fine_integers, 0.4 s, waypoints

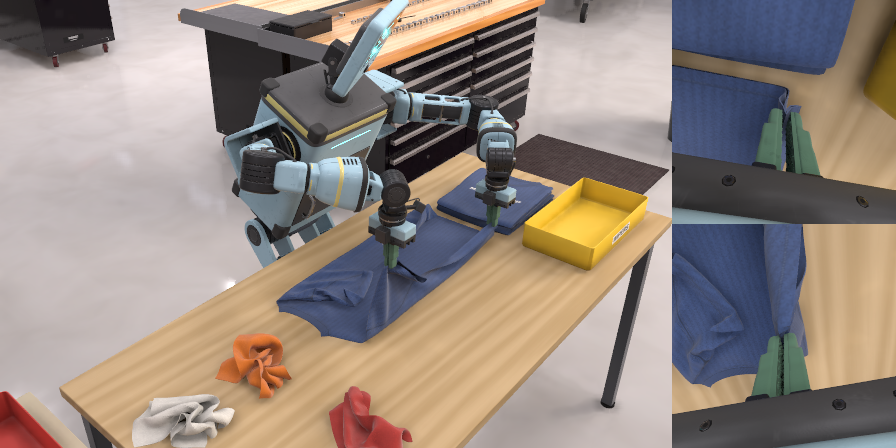R 511 -249 177, -2 0 -100, 100 0 -2, 3. L 502 258 65, -1 0 -100, 100 0 -1, 6. Base. Camera 1403 -1380 1138, -59 62 -51, 73 68 -2
51149,-24906,17733,-22091,-22190,272,291,50217,25803,6497,-22128,-22208,16,625,0,0,0

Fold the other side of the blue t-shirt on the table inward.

53429,-24858,17763,-22099,-22199,263,473,52404,25796,6541,-22125,-22217,8,755,-2048,0,-2
